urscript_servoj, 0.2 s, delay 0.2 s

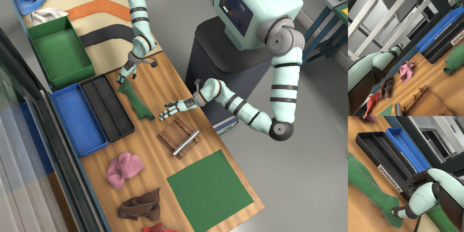R joints 82 38 -93 92 61 -67 103, 543 -56 892, 0 0 -100, 99 13 0, 43, tips 12 11 105, 18 67 105, 3 67 106. L joints 35 61 -63 130 15 -85 114, 446 194 911, 41 -3 -91, -91 -2 -41, 25, tips 47 -87 62, 22 -121 82, 4 -129 85. Torso joints 293. Base. Camera 751 552 1938, -27 -31 -91, -87 49 8
servoj([1.4306, 0.6554, -1.6268, 1.6069, 1.0610, -1.1632, 1.8064]) # right
rq_move(118) # right
set_thumb([0.012, 0.011, 0.105]) # right
set_index([0.018, 0.067, 0.105]) # right
set_middle([0.003, 0.067, 0.106]) # right
servoj([0.6088, 1.0580, -1.0938, 2.2699, 0.2637, -1.4906, 1.9957]) # left
rq_move(176) # left
set_thumb([0.047, -0.087, 0.062]) # left
set_index([0.022, -0.121, 0.082]) # left
set_middle([0.004, -0.129, 0.085]) # left
set_torso([0.293])
set_base([0.000, 0.000, 0.0000])

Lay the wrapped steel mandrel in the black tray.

servoj([1.4167, 0.4912, -1.6158, 1.4435, 1.0507, -1.1576, 1.7931]) # right
rq_move(106) # right
set_thumb([0.012, 0.010, 0.105]) # right
set_index([0.018, 0.069, 0.105]) # right
set_middle([0.003, 0.069, 0.106]) # right
servoj([0.5972, 1.1517, -1.0843, 2.2984, 0.2577, -1.4298, 1.9814]) # left
rq_move(178) # left
set_index([0.022, -0.120, 0.082]) # left
set_middle([0.004, -0.128, 0.086]) # left
